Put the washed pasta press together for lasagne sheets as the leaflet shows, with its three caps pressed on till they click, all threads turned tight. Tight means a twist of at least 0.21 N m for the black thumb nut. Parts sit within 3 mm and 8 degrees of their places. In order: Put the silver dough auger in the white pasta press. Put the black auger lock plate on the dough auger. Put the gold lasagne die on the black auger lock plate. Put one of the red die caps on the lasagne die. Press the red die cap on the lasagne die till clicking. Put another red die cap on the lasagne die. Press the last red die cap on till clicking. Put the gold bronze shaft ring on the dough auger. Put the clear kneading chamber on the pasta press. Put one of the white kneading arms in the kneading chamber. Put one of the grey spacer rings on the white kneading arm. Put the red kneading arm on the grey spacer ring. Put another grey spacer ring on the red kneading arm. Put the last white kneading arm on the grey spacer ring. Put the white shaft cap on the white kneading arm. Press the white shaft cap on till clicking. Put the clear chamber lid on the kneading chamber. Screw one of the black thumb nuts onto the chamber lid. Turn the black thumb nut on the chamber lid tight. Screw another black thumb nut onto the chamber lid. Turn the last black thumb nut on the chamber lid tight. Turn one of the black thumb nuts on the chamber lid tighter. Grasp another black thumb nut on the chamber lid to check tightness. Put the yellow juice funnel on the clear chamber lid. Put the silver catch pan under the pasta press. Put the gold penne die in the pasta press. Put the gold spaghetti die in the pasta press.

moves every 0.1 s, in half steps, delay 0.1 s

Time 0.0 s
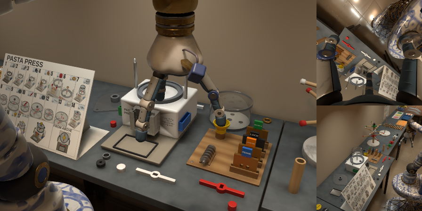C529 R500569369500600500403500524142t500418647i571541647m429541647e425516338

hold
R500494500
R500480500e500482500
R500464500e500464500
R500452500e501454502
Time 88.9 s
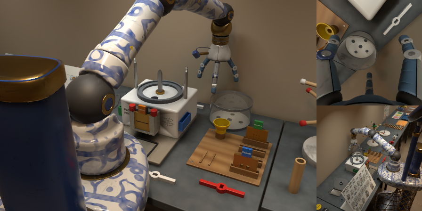C529 R555624519500600500530500595142t500418647i571541647m429541647e498539466

R547530466
R527522479
R510512493
hold
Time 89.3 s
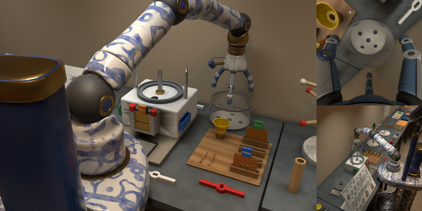C529 R564629513500600500530500595142t500418647i571541647m429541647e503541465

hold
hold
hold
Rt500495498i504502498m496502498
Rt500486491i513507492m488507492
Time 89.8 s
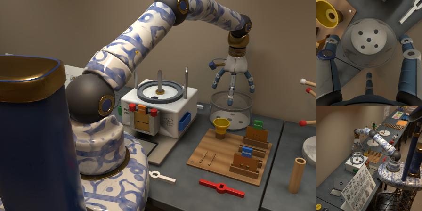C529 R564630512500600500530500595142t500418647i571541647m429541647e503542465

Rt500478485i520512486m480511486
Rt500478483i520512484m480512484
hold
Rt500494494
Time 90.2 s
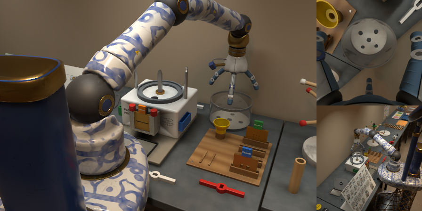C529 R564630512500600500530500595142t500394630i591553633m409553633e503542465

Rt500499498
hold
Rt500503502i497498502m503498502
Rt500508507i492495506m508495506
Rt500505505i498499502m501499501
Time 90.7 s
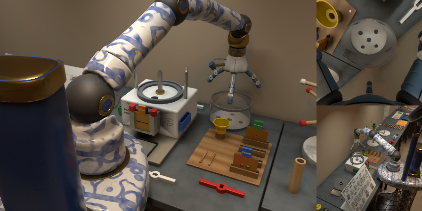C529 R564630512500600500530500595142t500394630i591553632m410552632e503542465

Rt500506504i492495506m508495506
R502500499t500502502i498499501m501499501
R502510499498502501500t500505504i497498501m503498502
R502522499i498499501m502499501
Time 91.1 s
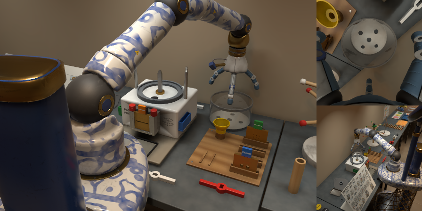C529 R564630512500600500530500595142t500399634i586550635m414550636e503542465

R502538499t500506503i488493508m513493508
R500544500t500512506i477487512m524487512
R500540500t500503503i498499502m503499503
R500530500t500505505i501501501m497502499
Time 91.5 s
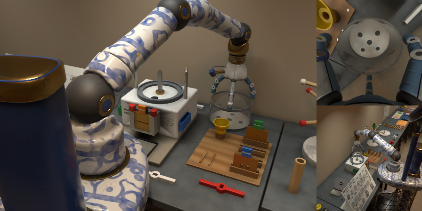C529 R564638512500600500531500595142t500410641i575543642m425543643e504546466

R499520498t500506505i506503497m494503497
Rt500511505
Rt500506502i490494505m510494505
Rt500515504i474485510m527485510
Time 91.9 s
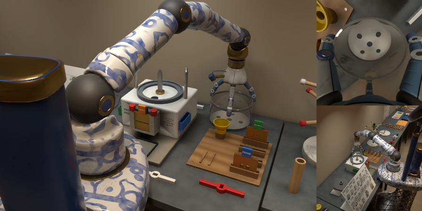C529 R564641512500600500531501595142t500417645i579545641m422545642e505547466

Rt500524505i460477510m540477510
Rt500526505i460479508m539478508
R500496500t500526505i461480508m538480508
R500490500i462480508
R500484500t500527506
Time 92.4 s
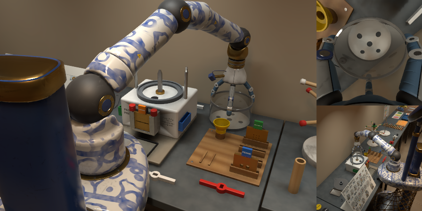C529 R564641512500600500531500595142t500418645i575541643m426541643e505547466

R500482500t500525505i463480508m537480508e492494503
hold
R500492500
Rt500527506
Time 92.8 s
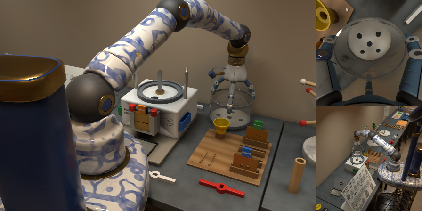C529 R564638512500600500531501595142t500418645i575541643m426541643e504546467

Rt500519505i473485508m527485508
R500500500t500512504i483491507m517491507
Rt500504502i494497503m506497503
Rt500500501i500500501m500500501
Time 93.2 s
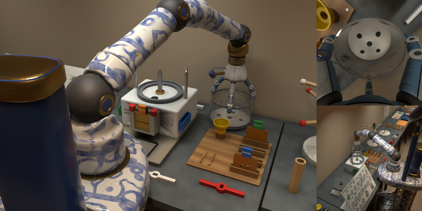C529 R564638512500600499531501595142t500417645i576542643m425542643e504546467

Rt500499500i500500501
Ri500500501m500500501
Rt500499499i500500501m500501500
R499498498t500496498i503502498m497502498
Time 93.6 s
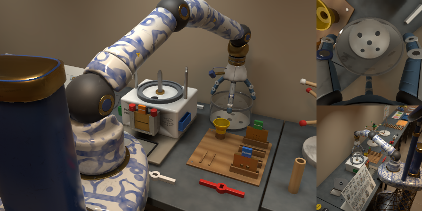C529 R564638512500600500531500595142t500415644i578543643m423543643e504546467

R499488498t500492495i505504496m495504496
R500474500t500488493i507506493m492505493
R500454500t500492495i505504495m495504495
R500440500
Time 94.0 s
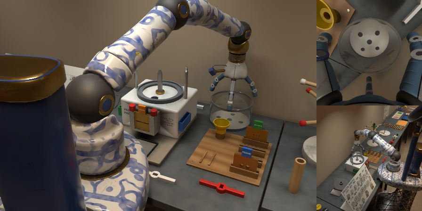C529 R564633512500600500531500595142t500403638i584548638m416547638e503544466

R498450501i500501499
R498470501
R498498501500500500500
R500512500
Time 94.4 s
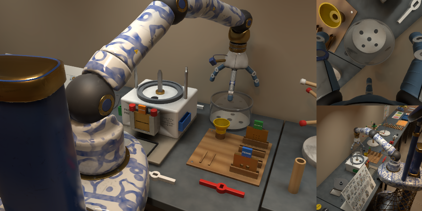C529 R564626512500600500531500595142t500403637i584548637m416548637e502541465

R500512500
hold
hold
R500500500
R500502500
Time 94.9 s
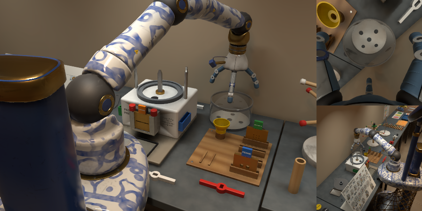C529 R564628512500600500531500595142t500403637i584549637m416548637e502542465

R502514499
R502528499
R503544500
R501550502t500504503i499499502m503499503
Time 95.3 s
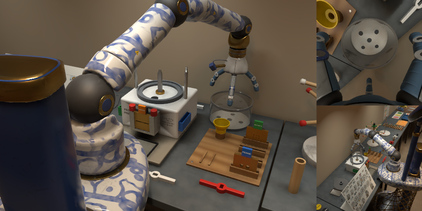C529 R564633512500600500531500595142t500403637i584549637m416548637e503544466

R500546500t500510506i494496505m508496506
R500534500502500499500t500513508i490494508m511494508
R500520500t500511506i489494508m512493507
Rt500506503i494497504m502498502
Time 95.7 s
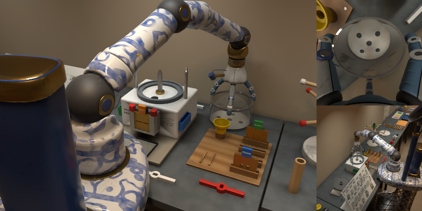C529 R565641512500600500531500595142t500413644i578545642m423544643e504547467

Rt500506501i487493505m513492505
Rt500517504i472484508m529483508
Rt500527506i461477508m542476508
R499500498m539479507
R499496498i463480507
R499492498t500527506
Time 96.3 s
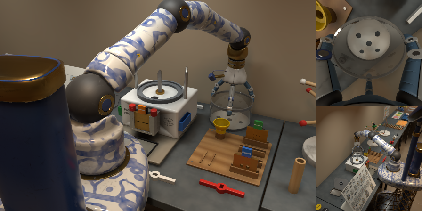C529 R564641512500600500531500595142t500415644i574542644m427541644e504547467

R500486500t500526506
R500482500
Rt500523506i469483508m532482508
R500492500t500517505i476487507m525486507
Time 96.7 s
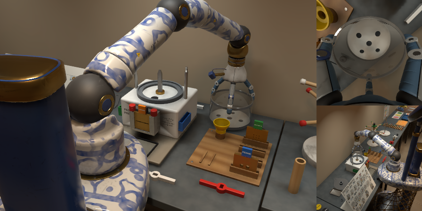C529 R564639512500600500531500595142t500415644i574542644m427542644e504546466

Rt500513505i482491507m519489507
Rt500510504i486493506m515491506
R499496498t500520506i474486508m527485508
R499486498t500528507i464480508m536479508
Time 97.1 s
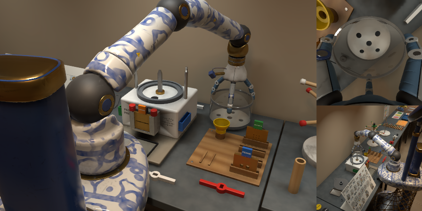C529 R564638512500600500531500595142t500415644i575542643m426542644e504546466

R500472500i463480507m537478507
R496448501m537478507
R490426503m537479507
R479406506t500526506i467481507m536480507
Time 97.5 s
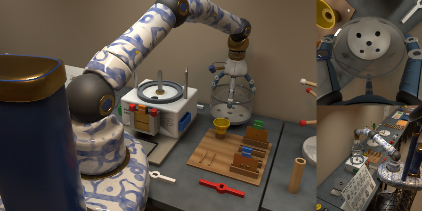C529 R563629513500600500531499595142t500415644i574542643m427541644e502541465

R472398509t500520506i475486508m527485508
R463396514t500515505i480489507m521488507
R458400517t500512504i484491506m517490506
R453400518t500515505i480489507m520488507
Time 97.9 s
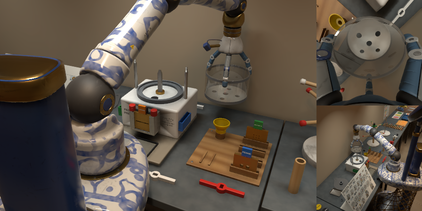C529 R556608515501600501531499595142t500415644i575542643m426542644e495531462

R446404519t500527507i467481508m534480508
R439408516t500528507i465480508m537479508
R432412517m537478507
R427420516500498503500m536478507e455470494
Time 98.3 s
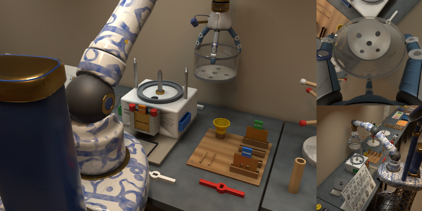C529 R544588519501600501531499595142t500416644i575542643m427542644e487522460

R421426515t500526506i466481508m534479507
R413434508t500520506i473485508m526483508
R406442502t500522506i471484508m529482508
R400454491t500527506i466480508m535479507
